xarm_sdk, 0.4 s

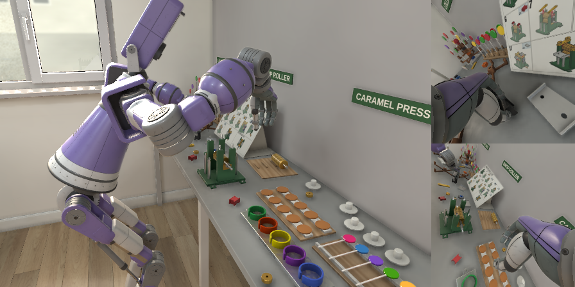R 418 -351 321, 0 0 -100, 76 65 0, 38, tips 15 20 124, 21 73 125, 4 73 126, -13 74 122. L 451 433 38, 1 0 -100, -58 -81 0, 20, tips 16 -30 124, 21 -65 125, 4 -65 125, -12 -60 122. Base. Camera -26 -1156 592, 33 88 -35, 94 -34 1
right.set_servo_cartesian([418.1, -351.3, 320.7, 179.9, 0.0, 130.2])
right.set_gripper_position(338)
right.move_thumb(15.4, 20.0, 124.4)
right.move_index(21.0, 73.0, 125.5)
right.move_middle(3.6, 73.4, 125.5)
right.move_ring(-13.1, 73.6, 122.1)
left.set_servo_cartesian([451.0, 432.8, 38.5, -179.7, -0.4, -35.6])
left.set_gripper_position(177)
left.move_thumb(15.7, -29.6, 123.9)
left.move_index(20.7, -64.6, 125.4)
left.move_middle(3.7, -64.6, 125.5)
left.move_ring(-12.3, -59.6, 121.7)
base.move(0.0, 0.0, 0.0)

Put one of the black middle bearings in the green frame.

right.set_servo_cartesian([418.4, -351.5, 320.5, 179.8, 0.0, 130.2])
right.move_thumb(15.4, 20.1, 124.4)
right.move_middle(3.7, 73.1, 125.5)
right.move_ring(-13.0, 73.3, 122.1)
left.set_servo_cartesian([451.1, 432.7, 43.6, -179.7, -0.4, -35.6])
left.set_gripper_position(42)
left.move_thumb(17.1, -46.5, 118.6)
left.move_index(20.7, -52.2, 122.3)
left.move_middle(3.9, -57.3, 123.5)
left.move_ring(-12.2, -57.9, 121.6)
